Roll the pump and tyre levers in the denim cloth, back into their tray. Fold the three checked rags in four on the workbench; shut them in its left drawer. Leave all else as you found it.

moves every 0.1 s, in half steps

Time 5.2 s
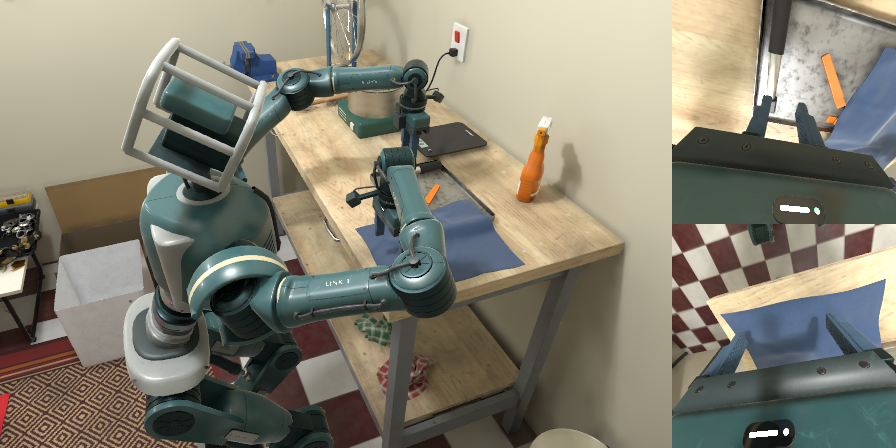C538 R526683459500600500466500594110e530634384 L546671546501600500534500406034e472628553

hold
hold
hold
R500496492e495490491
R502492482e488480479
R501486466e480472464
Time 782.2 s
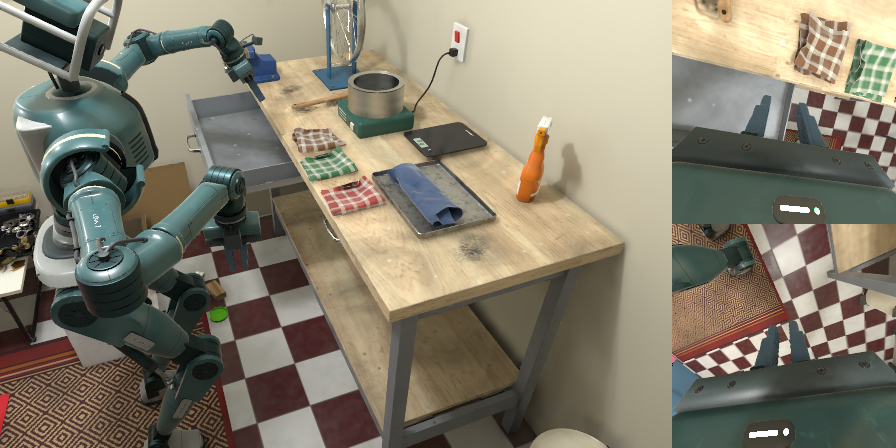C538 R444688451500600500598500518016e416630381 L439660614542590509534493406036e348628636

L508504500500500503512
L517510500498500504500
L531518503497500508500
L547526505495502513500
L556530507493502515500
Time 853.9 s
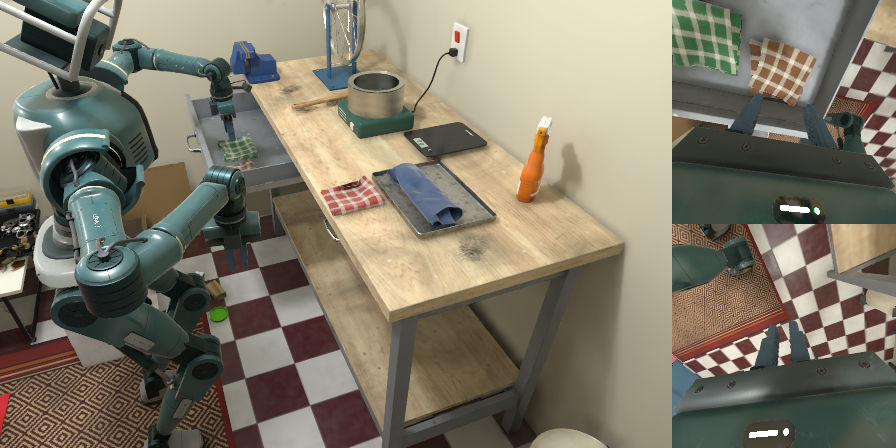C538 R444688451500600500598500518016e416630381 L412691615505600502534500406058e338634636

L558454447500500494500
L565464440500500494500
L566472436500500494500
L568476435500500494500
L566476436500500494500
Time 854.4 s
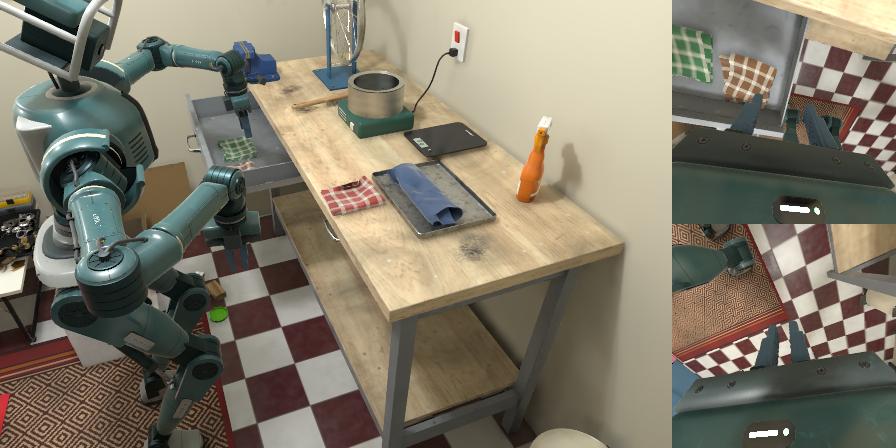C538 R444688451500600500598500518016e417630381 L430681598510599502534499406058e359633634

L566476436500500494500
L568476435499500493500
L568478435499500493500e578488469
L568482438502500493500e577488462
L571490438500500494500e576492455
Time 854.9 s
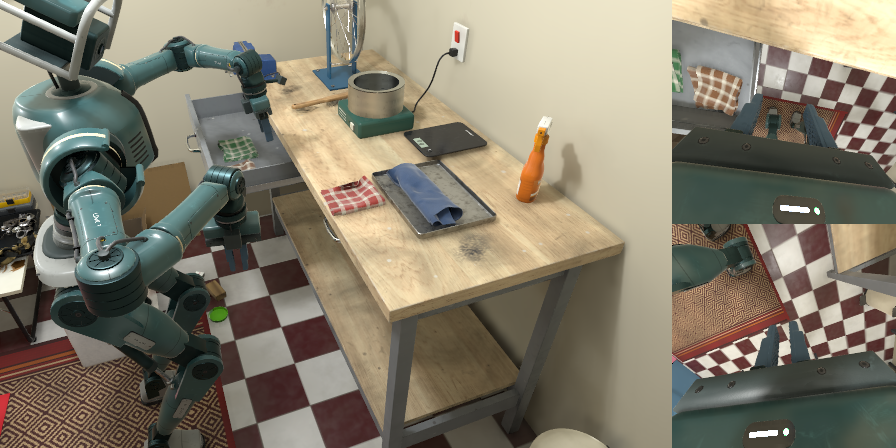C538 R444687451500600500598500518016e417629381 L448675580515599502534497406058e382631626

L573498438500500494500e575498451
L576504441500500494500e570502446
L575510442497500494500e563502445
L575512442497500494500
L578510442500500494500
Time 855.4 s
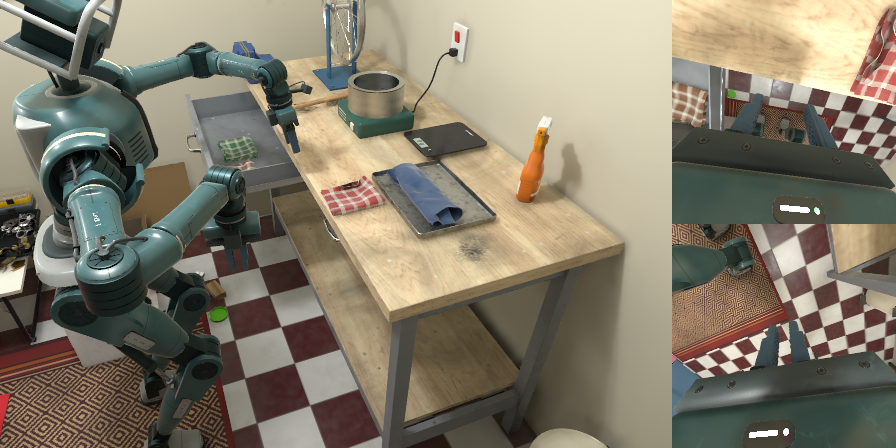C538 R444687451500600500598500518016e417629381 L469676563519598501535495406058e401630610

L578508442500500494500
L578510442500500494500
L576510444499500493500
L575510442
L570508446499500496500
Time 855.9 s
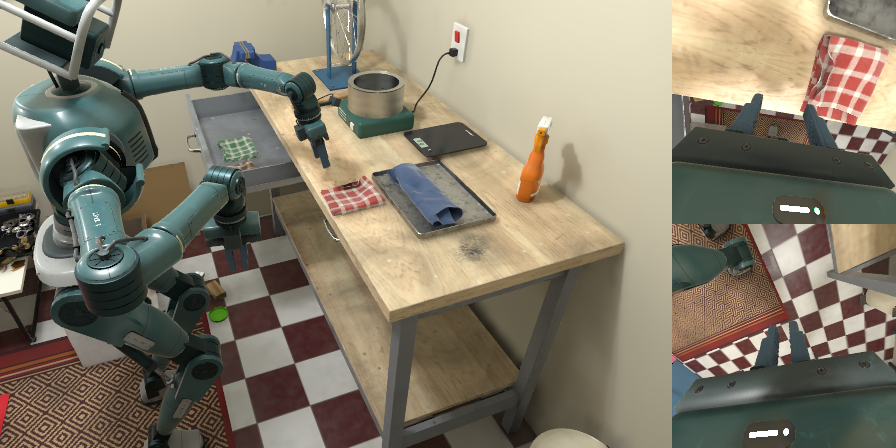C538 R444688451500600500598500518016e417629381 L490679547523597501535493406058e415631588

L563508453500500494500
L546506470
L529504481
L514500492500500497500
L504500499
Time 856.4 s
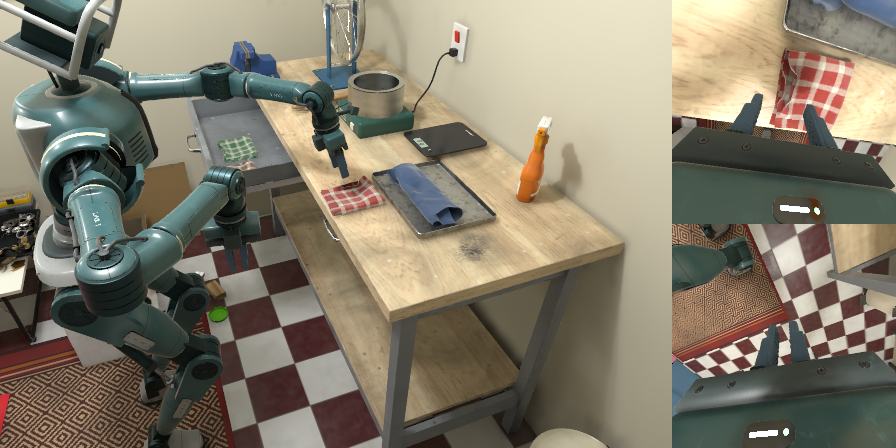C538 R444688451500600500598500518016e417629381 L501680539525597501535492407058e419631571

hold
hold
L501504499
L503508497
L506516494
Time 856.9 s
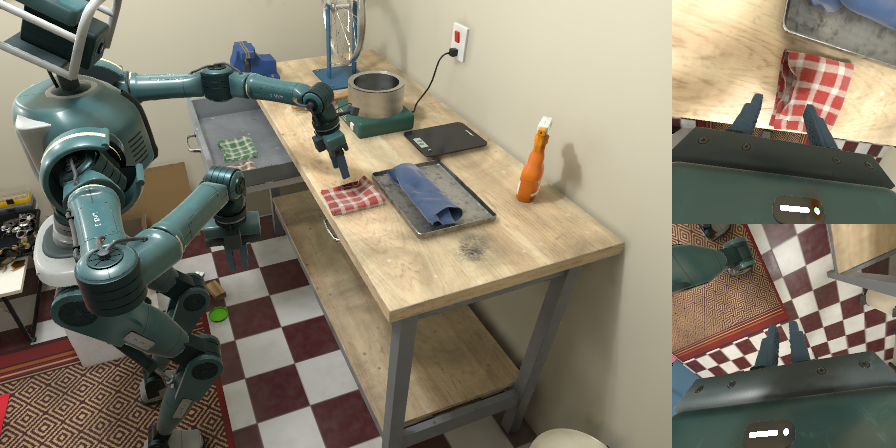C538 R444688451500600500598500518016e416629381 L501681539526597501535492407058e419631571

L510522490
L512528489
L510528490
L507524493
L503520497
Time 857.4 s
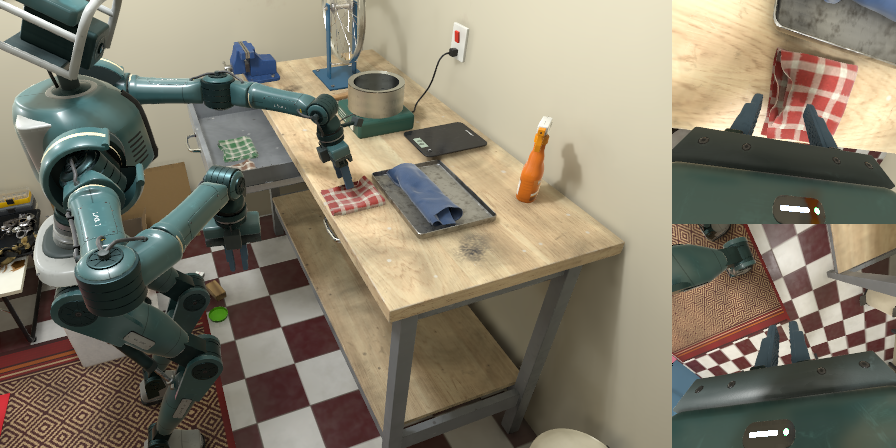C538 R444688451500600500598500518016e416629381 L504688536526597501534492406058e420634565

L501518501
L503516500
L501516499
L500514500
L500510500
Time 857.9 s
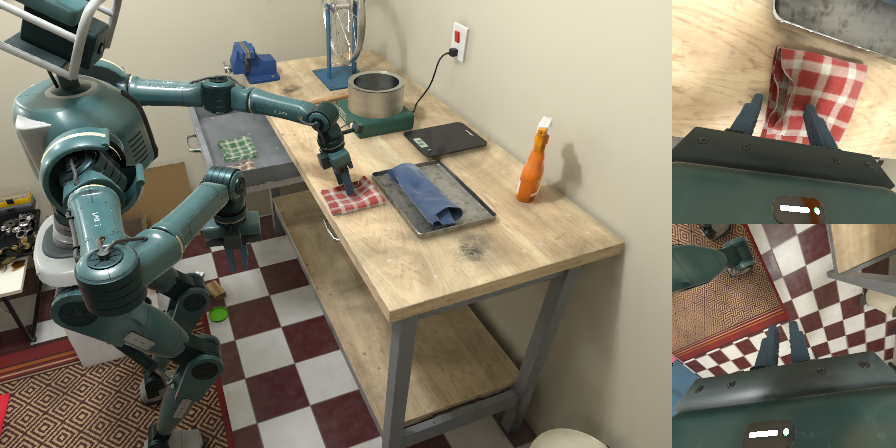C538 R444688451500600500598500518016e416629381 L504692536526597501534492406058e420637564

L500506500
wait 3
L500504500
L500506500
hold
hold
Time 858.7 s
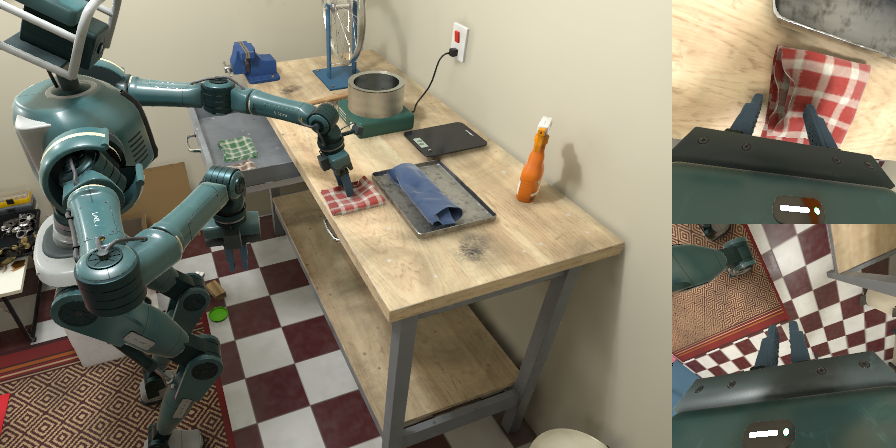C538 R444687451500600500598500518016e416629381 L504693536526597501534492406058e420637564

L500506500499500501495
hold
L502504496499500499495
hold
L502504496499502499495
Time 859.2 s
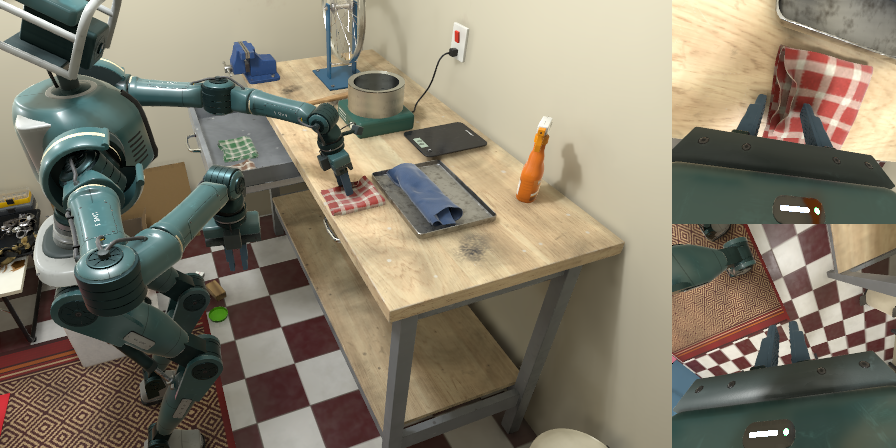C538 R444688452500600500598500518016e417629381 L504693537526597502535493407048e420637564

hold
L502504496497500500495
hold
L500504497500500500495
hold
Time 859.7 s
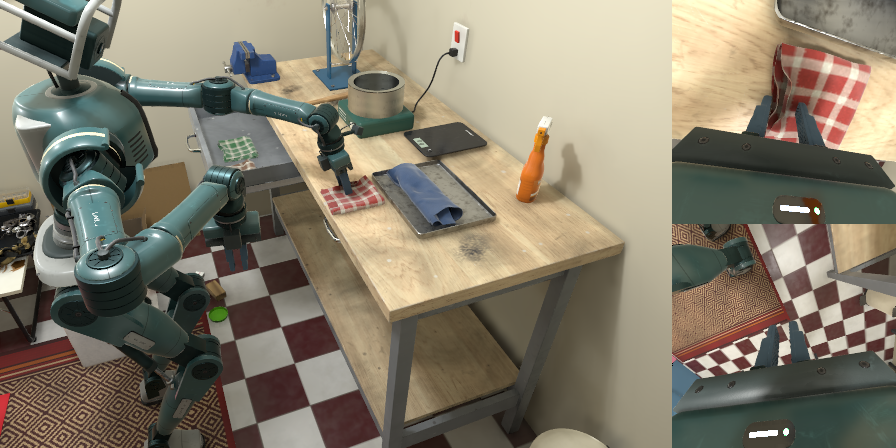C538 R444688451500600500598500518016e416629381 L504693536526597502535492407035e420637564

L501504499497500500495
L501504499
L501504501500500500495
hold
L500504500500500500495
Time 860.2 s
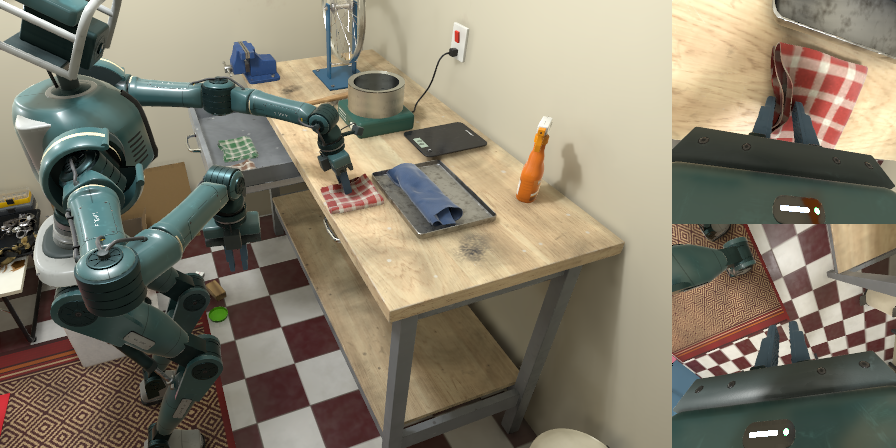C538 R444688451500600500598500518016e416629381 L504693536526597501535491407021e420637564

hold
L500504503501500501495
hold
L500504503500500500495
hold
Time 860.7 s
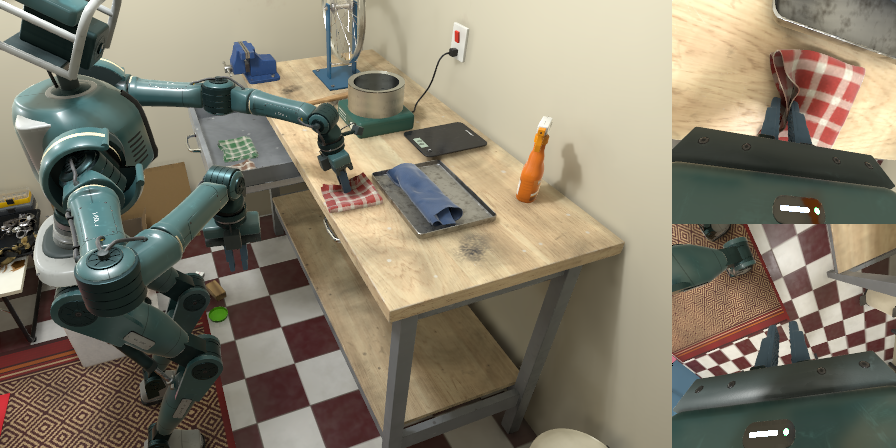C538 R444688451500600500598500518016e416629381 L504693536526597500534491407012e420637564

L500504500501500501497
hold
L500504500500500500497
hold
hold
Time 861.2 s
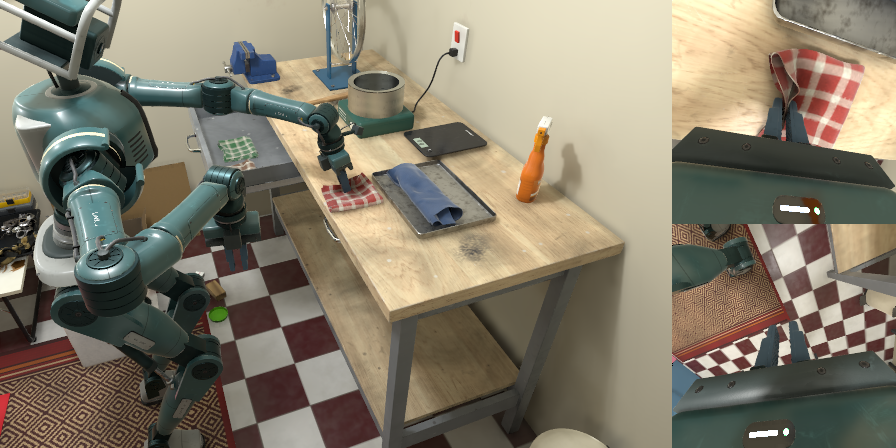C538 R444687451500600500598500518016e416629381 L504693536526597500535491407007e420637564

hold
L500504500500500500497
L500504500500500500505
L500506500501500501505
hold
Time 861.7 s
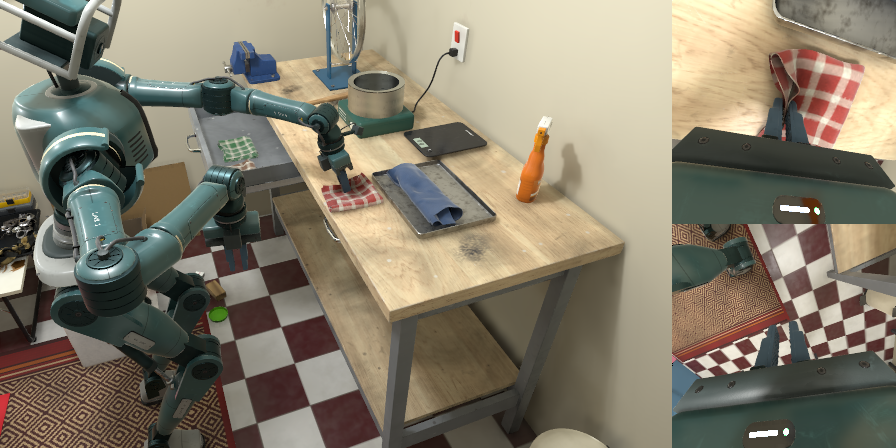C538 R444687451500600500598500518016e416629381 L504693536526597501535492407007e420637564

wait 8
L500504500500500500500
hold
hold
hold
L500502500
L500496500
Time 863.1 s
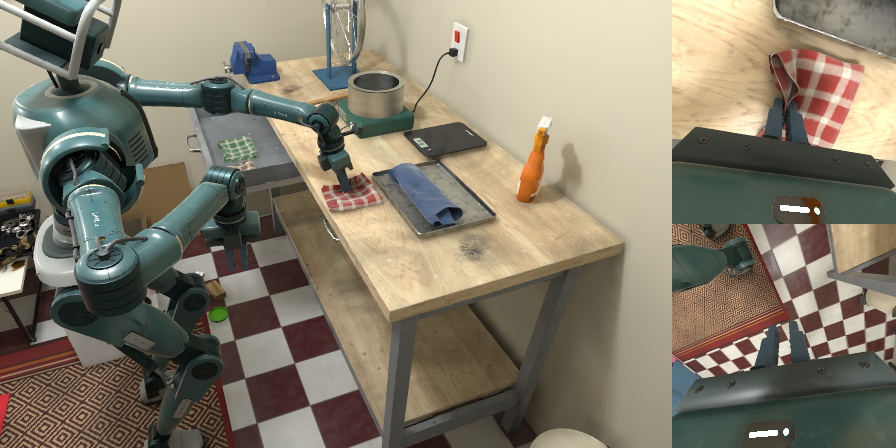C538 R444687451500600500598500518016e416629381 L504693536526597501535492407007e420637564

L499486499501500501500
L500478497
L499472496503500500500
L499468496503500500500
L497468497503500500500
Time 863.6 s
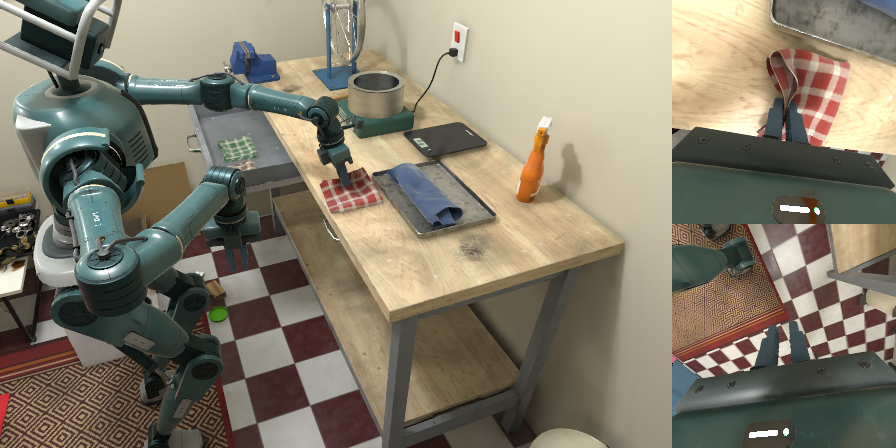C538 R444688451500600500598500518016e416629381 L504688535526597502535493406007e420634563

L496470498503500503500
L496468498
L492466497503500500500
L492468500503500500500
L490474501
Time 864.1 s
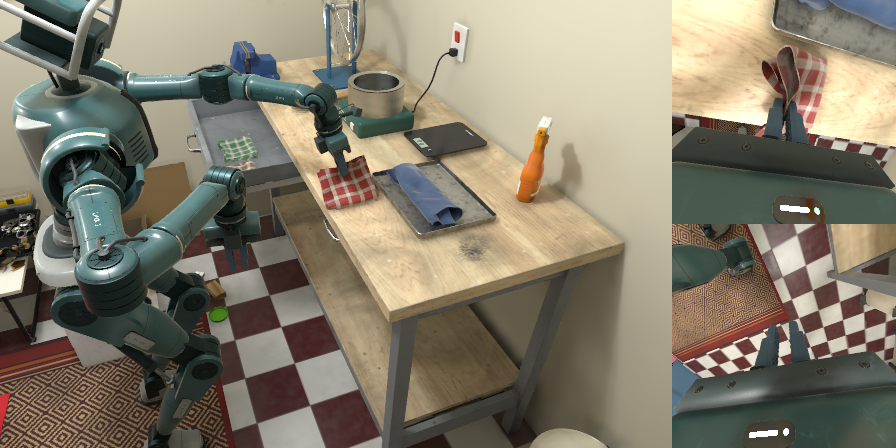C538 R444688451500600500598500518016e416629381 L502679534525597505535496406007e420629564

L493480498501500501500
L496488498
L499494499
hold
hold
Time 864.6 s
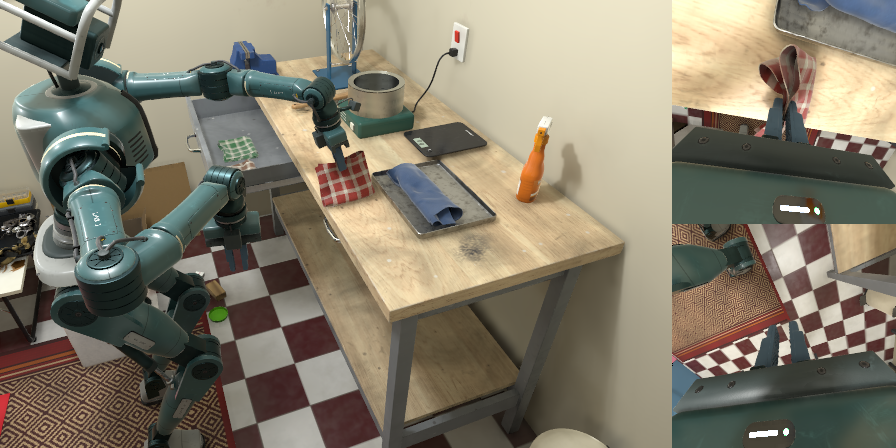C538 R444688451500600500598500518016e416629381 L501675534524597505535496406007e420627564

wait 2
L497498503
L493492507
L487484512503502500500
L480476517
L476472521503500503500
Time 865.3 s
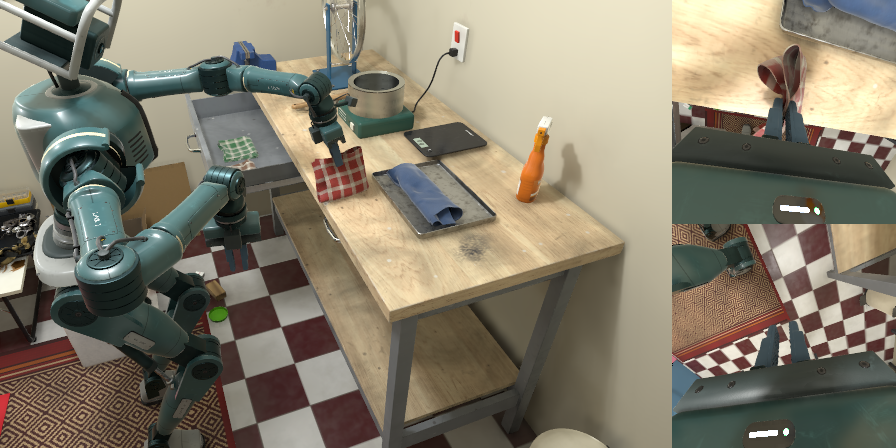C538 R444688451500600500598500518016e416629381 L498672537524597506534498406007e419625570

L474472522503500503500
L471476528503498503500
L467480538503494500500
L456486553501484501500
L449492565501474501500
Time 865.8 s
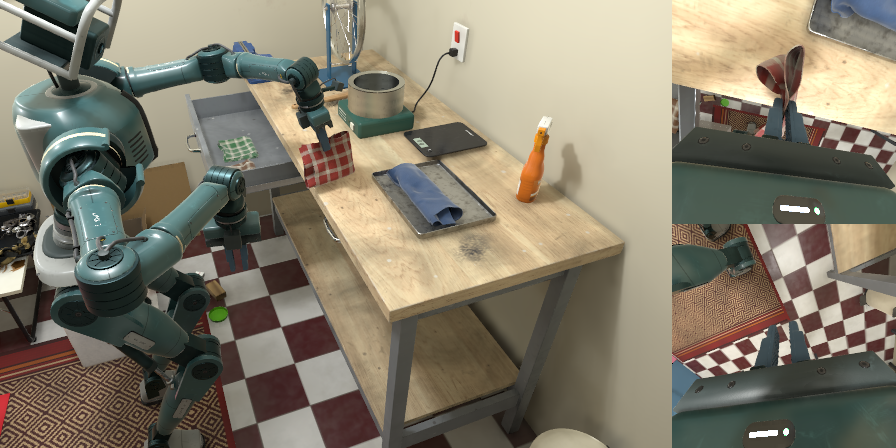C538 R444688451500600500598500518016e416629381 L489665546523597510540500408007e416622584

L446496571500472500500
L445500572499472501500
L445502572500472503500
L445502572501472501500e459510561
L445500572501474501500
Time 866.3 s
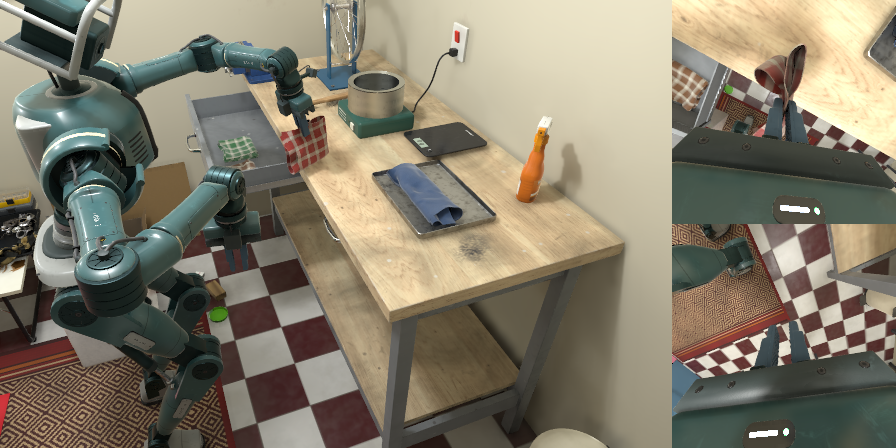C538 R444688451500600501598500518016e416630381 L474665566520597516563500422006e405623604

L445500572499474501500
L446500571499472501500
L443502571501472501500
L445500570501472501500
L446500571500472500500
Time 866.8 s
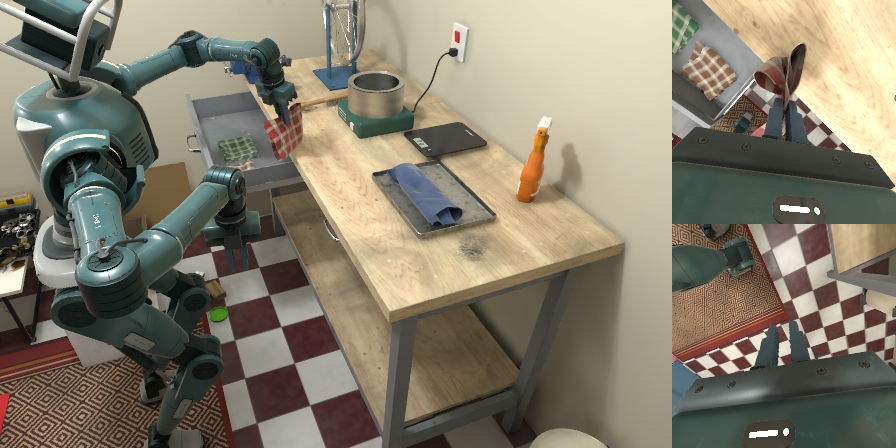C538 R444688451500600500598500518016e416630381 L459665586515597520581500441006e390624619

L448502572500472500500
L448506572499472501500
L448508572500470503500
L448508572501470501500
L448508572500470500500
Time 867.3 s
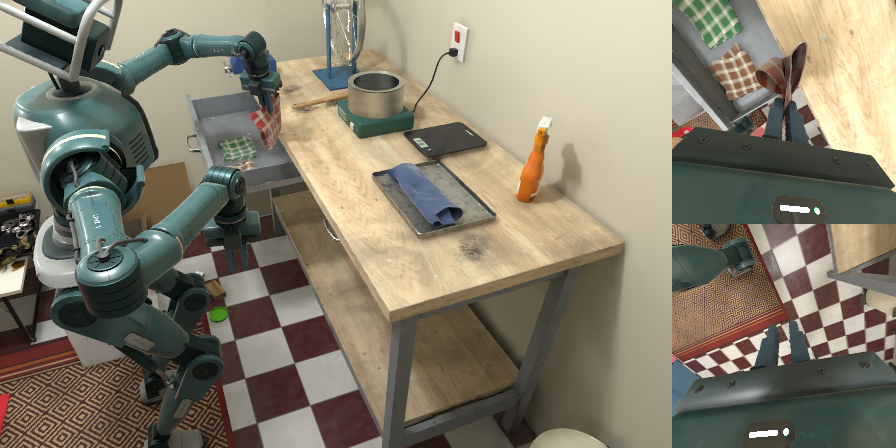C538 R444688451500600500598500518016e416630381 L446666605509597522593500462006e374626629

L448510572500470500500
L450510573500470500500
L452510568501472501500
L471506542501482501500
L490502513
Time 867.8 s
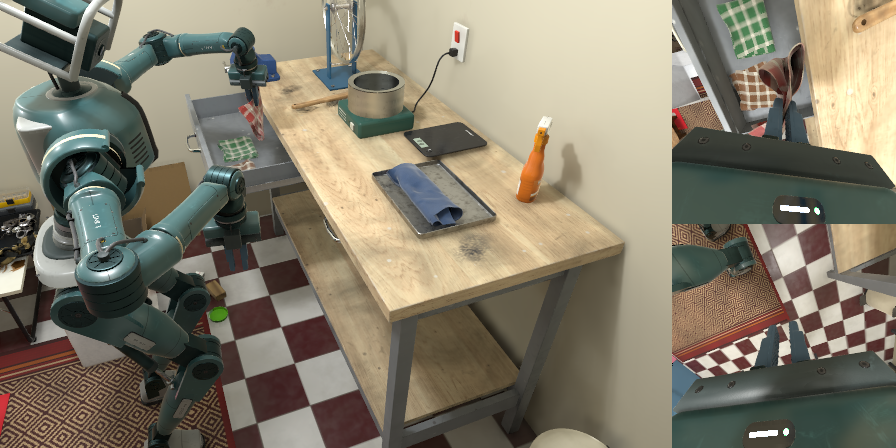C538 R444687452500600500598500518016e416630381 L432669624503597524599500489006e360628634

hold
hold
hold
L480502531500486500500
L458508563500474500500
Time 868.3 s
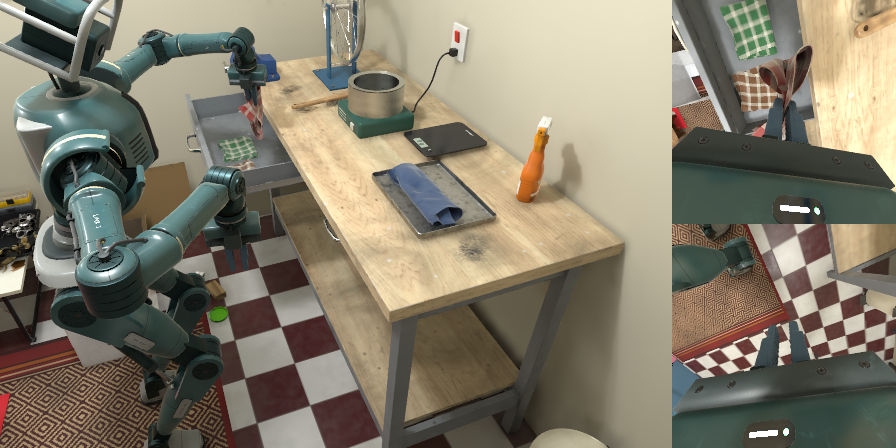C538 R444688451500600500598500518016e416630381 L430669627501597525600500494006e358628635

L448510572499470499500
L448510572500470500500
L450512573500470500500
L453516570500470500500
L460520566501478501500
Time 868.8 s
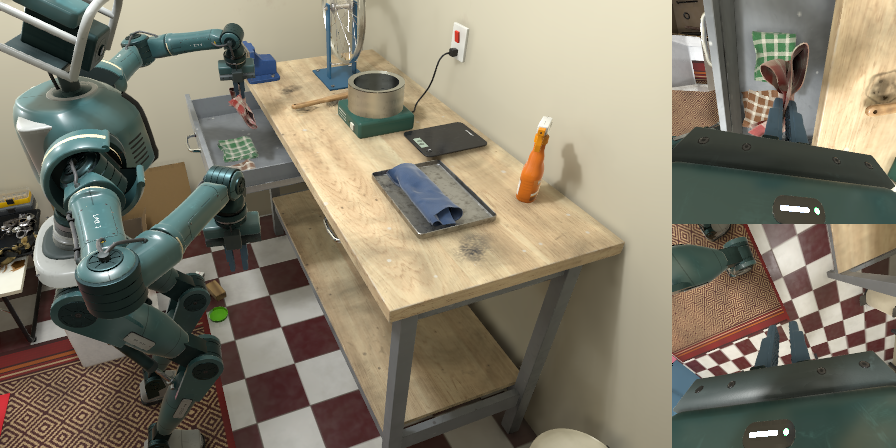C538 R444688451500600500598500518016e416630381 L417672645496597523598500519006e344630636

L469524557503488500500
L475530552501494499500e477500500
L479532550500496500500e484500501
L482532548500496500500e487504501
L483534546500496500500e492506500
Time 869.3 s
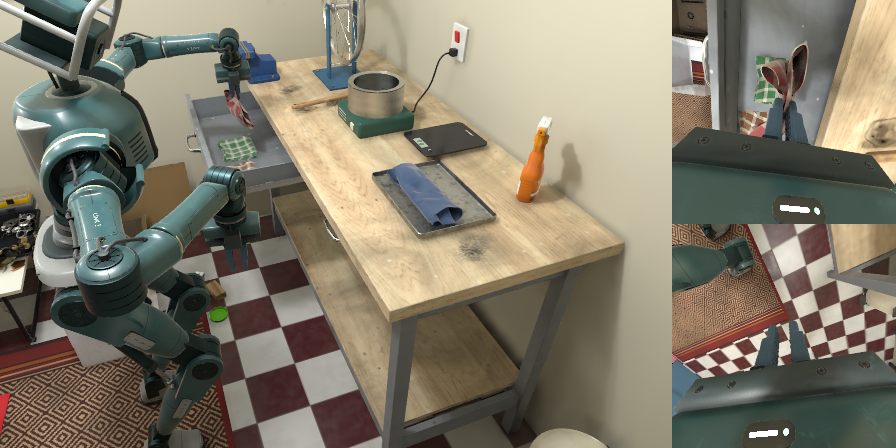C538 R444688451500600500598500518016e416630381 L409681662493597523596500529006e339631636

L483532546
L482534548500496500500
L482534548
L482534548501496499500
L483532549
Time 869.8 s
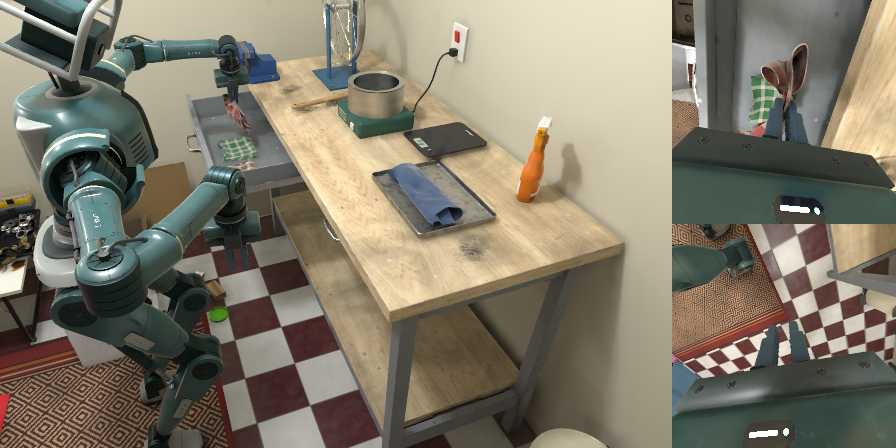C538 R444688451500600500598500518016e416630381 L404691676492597523595500533006e338633636

L486530549500498500500
L491526545500498500500
L493522542
L496516540
L498514538
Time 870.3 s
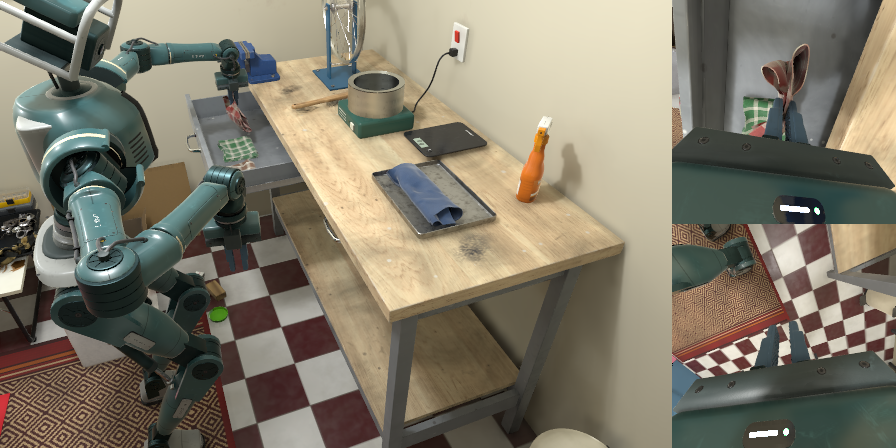C538 R444688451500600500598500518016e416630381 L402697688492597522594500534006e343635636

L499514537
L501512538
L502510537
L502510537
L501510535
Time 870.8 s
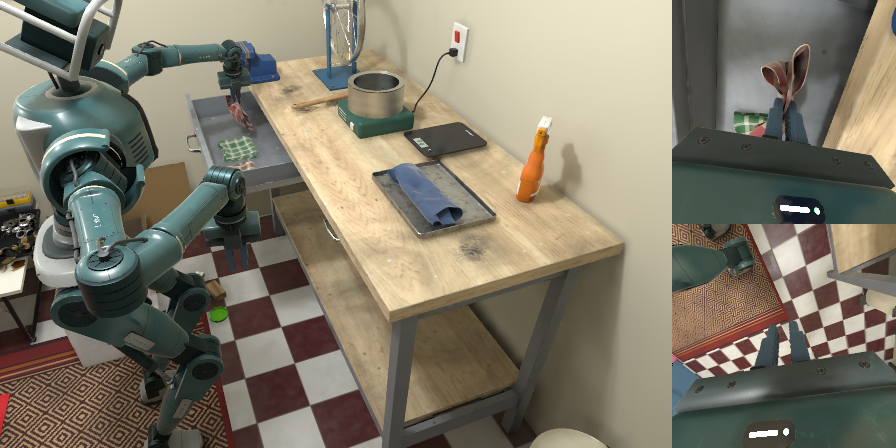C538 R444688451500600500598500518016e416630381 L402701697492597522594500534006e352637635

L499510531501498501500
L500506523
L501502513
L501500507
hold
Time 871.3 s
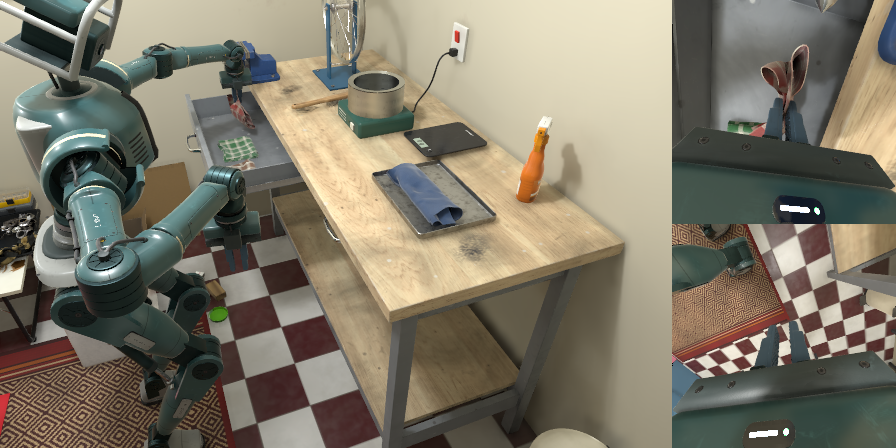C538 R444688451500600500598500518016e416630381 L402702704492597523594500534006e359639634

hold
hold
hold
L501504501
L504506502
L507510502
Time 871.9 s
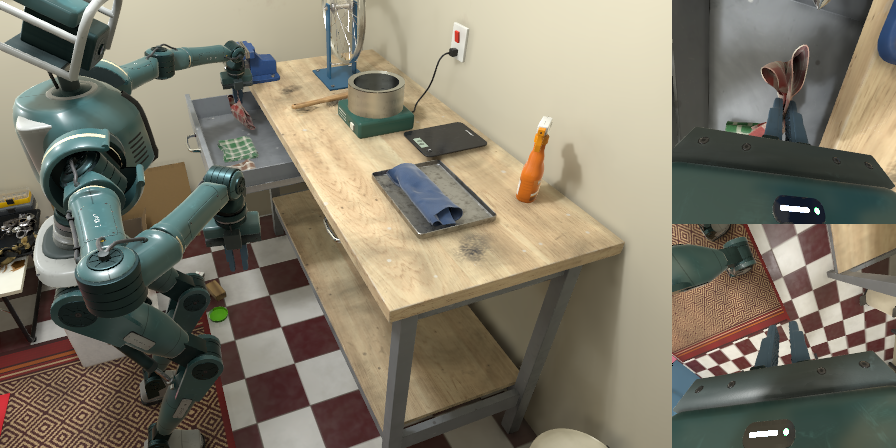C538 R444688451500600500598500518016e416630381 L403703704492597523594500534006e360639634

L510516504
L513520505
L510522504
L504520502
L500520500
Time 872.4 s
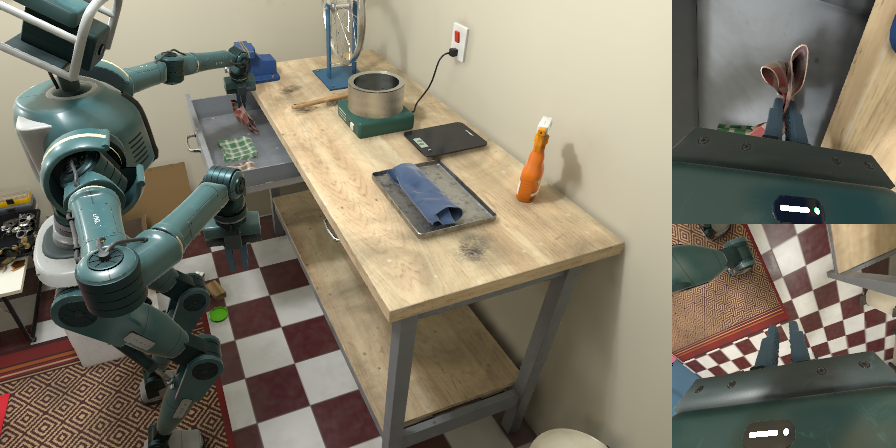C538 R444688451500600500598500518016e416630381 L405709705492597523594500534006e368642631

L492516497
L483514494
L476510492
L478510491
L478512491
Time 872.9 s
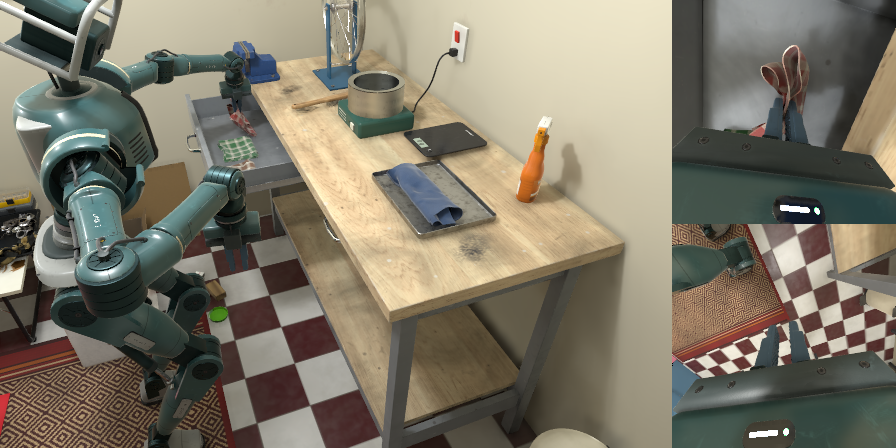C538 R444688451500600500598500518016e416630381 L400713703492597523594500534006e359643633

L479514492
L479514492
L480516491
L482516493
L482518493
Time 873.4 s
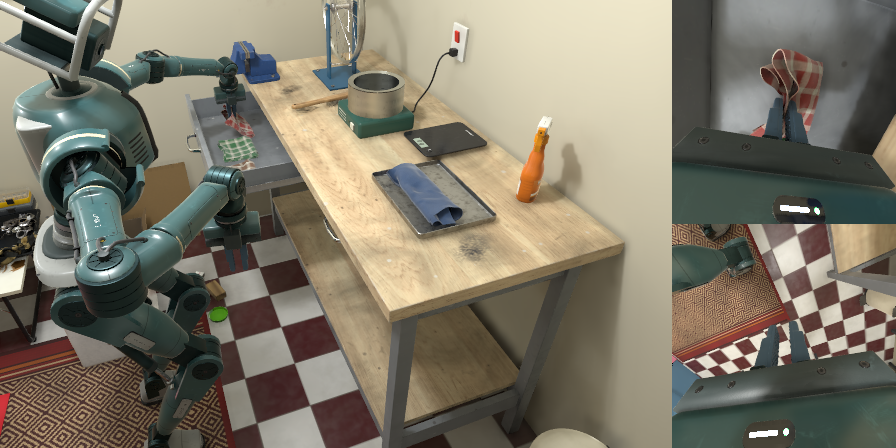C538 R444688451500600500598500518016e416630381 L395717701492597523594500534006e351643635

L482518495
L485516495
L487516495
L487518495
L487518495
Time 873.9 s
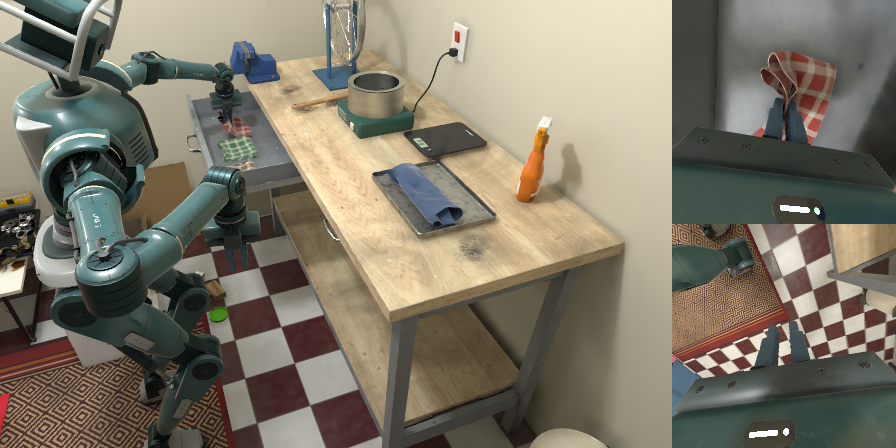C538 R444688451500600500598500518016e416630381 L391721700492597523594500534006e347644635

L489518494
L490516496
L489516497
L489516497
L492514497
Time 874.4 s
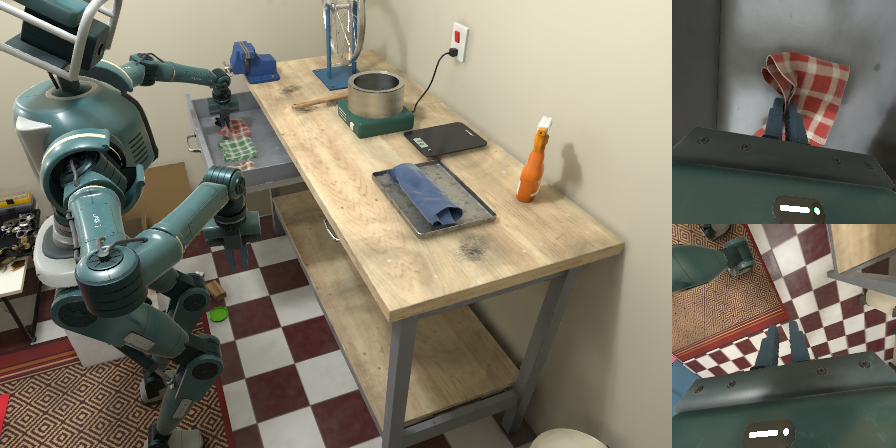C538 R444688451500600500598500518016e416630381 L388726699492597523594500534006e345645635

L494512497
L496510498
L496510498
L496510498
hold
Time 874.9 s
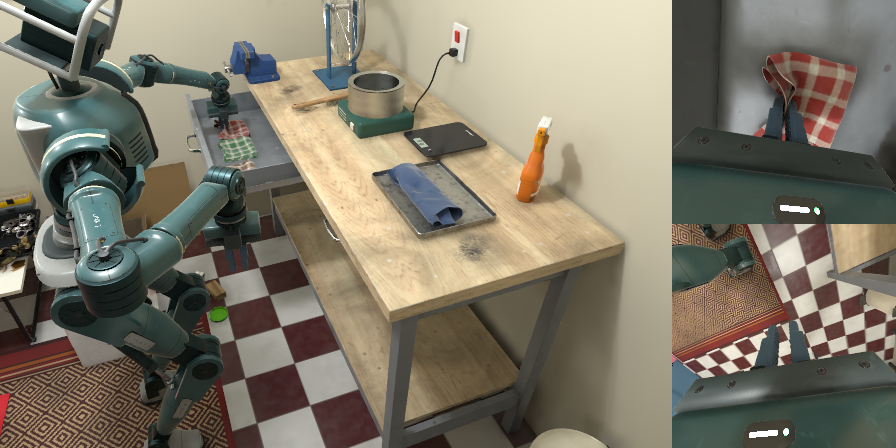C538 R444688451500600500598500518016e416630381 L386729698492597523594500534006e344646635

L499504499
L499504499
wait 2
L500504500500500500540
L500502500500500500540
L499502499499500499540
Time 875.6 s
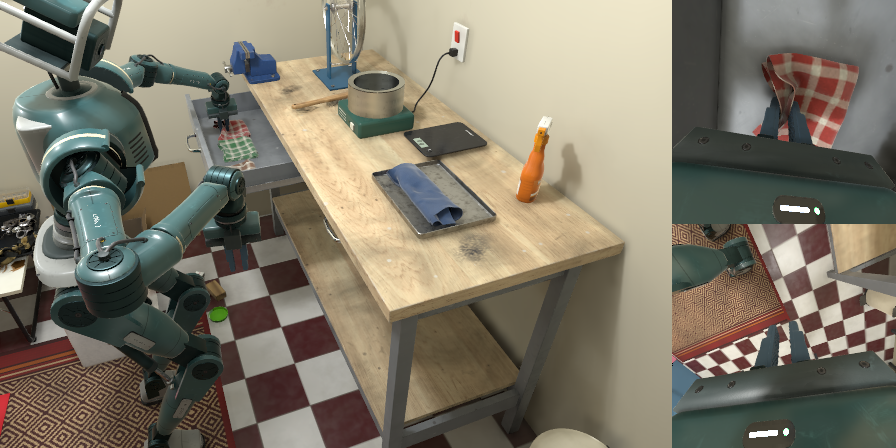C538 R444688451500600500598500518016e416630381 L386730698492597523594500534018e344646635

L500500500499500499540
L500500500500500500540
L501500499500500500534
hold
hold
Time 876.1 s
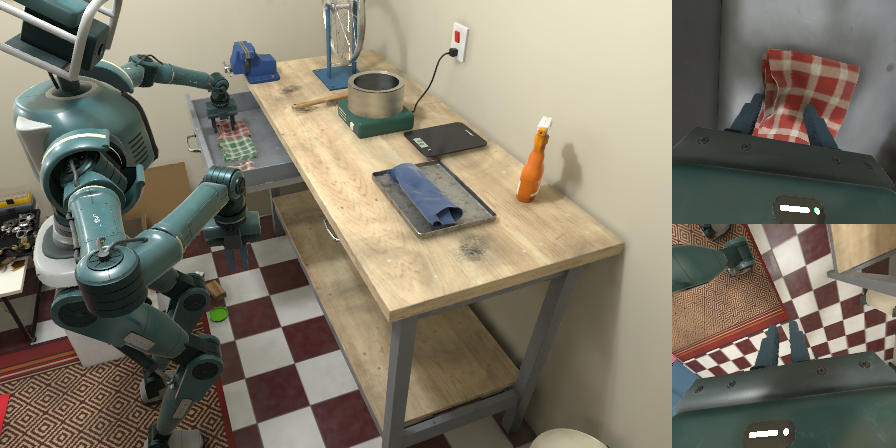C538 R444688451500600500598500518016e416630381 L386730698492597523594500534063e344646635

hold
hold
hold
L499498501
L497496500
hold
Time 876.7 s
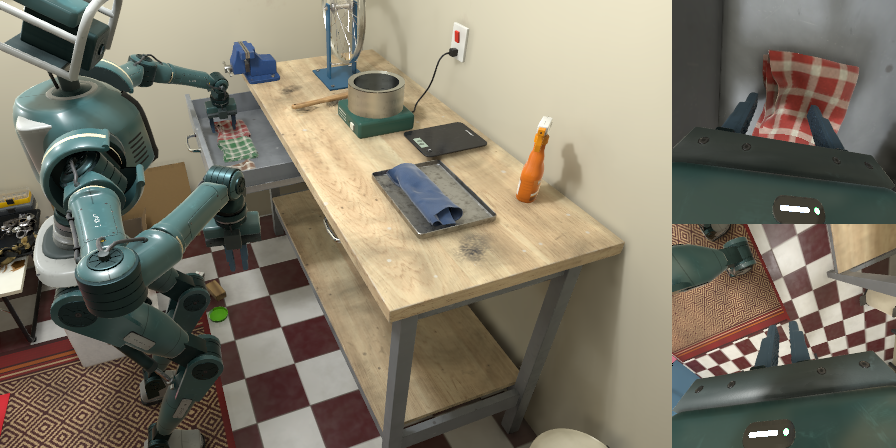C538 R444688451500600500598500518016e416630381 L386729698492597523594500534070e343645635

L499498499
L499498499
L497498500
hold
hold
L500500500
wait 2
L500498500
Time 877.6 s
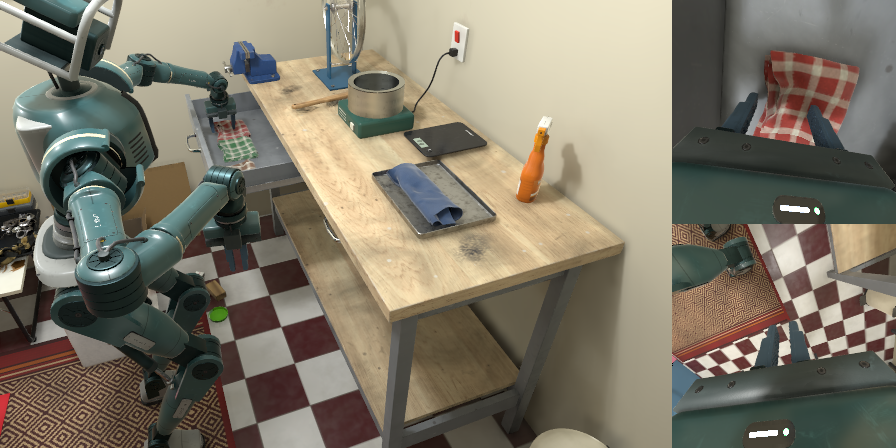C538 R444688451500600500598500518016e416630381 L385729698492597523594500534070e343645635

L500496500
L501490499
L500486497
L500484497
L500484497
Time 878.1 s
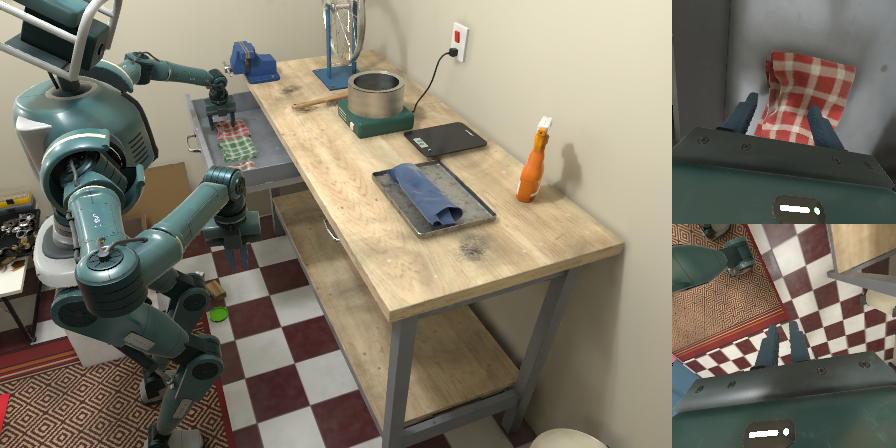C538 R444688451500600500598500518016e416630381 L385726697492597523594500534070e341644635

L502480496
L500476497
L502470496
L503468494
L502466496
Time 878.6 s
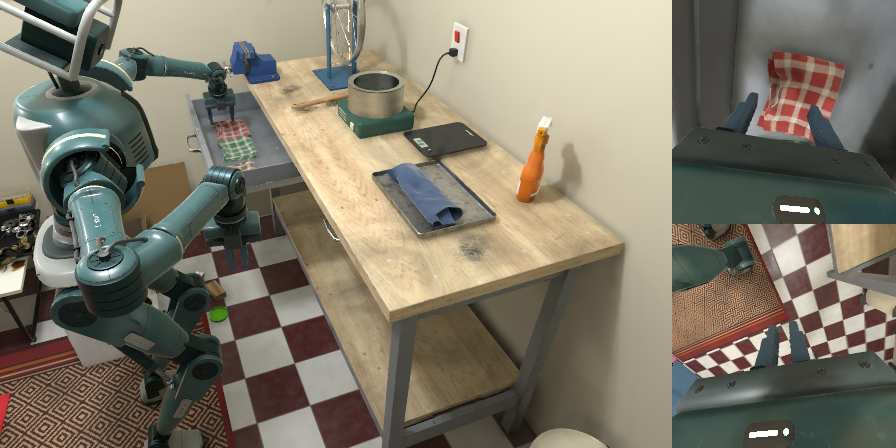C538 R444688451500600500598500518016e416630381 L386719696492597523594499534070e338640635

L502468496
L502468496
L503472494
L502480496
L500490497
